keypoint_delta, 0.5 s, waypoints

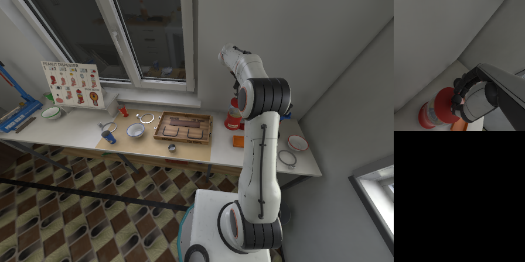R 287 529 701, 0 100 0, 100 0 4, 27, tips 21 42 177, 34 90 178, 9 90 177, -15 60 79, -31 59 72. Base. Camera 1589, 0 79 62, 100 0 0

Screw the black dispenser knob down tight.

R500501500506500461494500539t500495499i500505500m500505500r500497508l501497508 B500500500
